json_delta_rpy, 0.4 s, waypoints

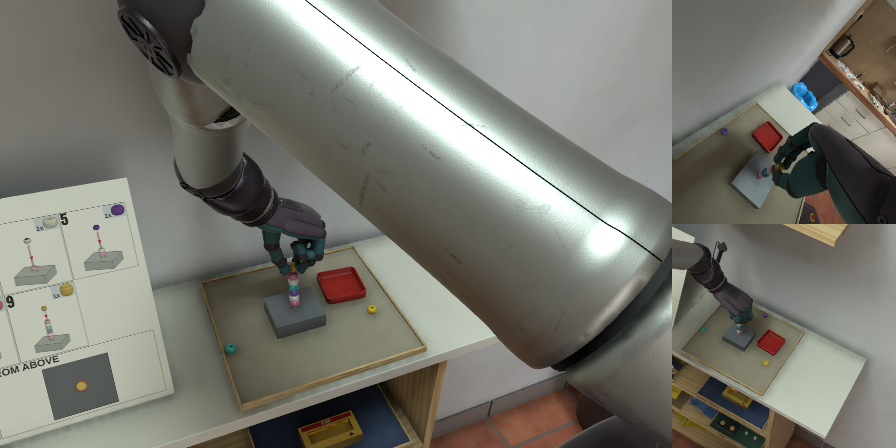R 617 -60 119, 0 0 -100, -2 -100 0, 8, tips 15 35 125, 24 58 126, 6 57 126, -10 40 66, -21 39 60. Camera 70 244 630, 67 -47 -57, -56 -83 2

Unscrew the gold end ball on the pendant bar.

{"arm": {"position": {"x": 0.8, "y": 1.8, "z": -0.2}, "rotation": {"roll": 0.0, "pitch": 0.2, "yaw": 11.5}, "grip": 0.00, "thumb": {"thumb_x": 0.0, "thumb_y": 7.9, "thumb_z": -3.1}, "index": {"index_x": -1.0, "index_y": -5.0, "index_z": -2.0}, "middle": {"middle_x": 0.0, "middle_y": -3.2, "middle_z": -2.0}, "ring": {"ring_x": 0.0, "ring_y": 0.0, "ring_z": -3.0}, "little": {"little_x": 1.0, "little_y": 0.0, "little_z": -3.0}}}
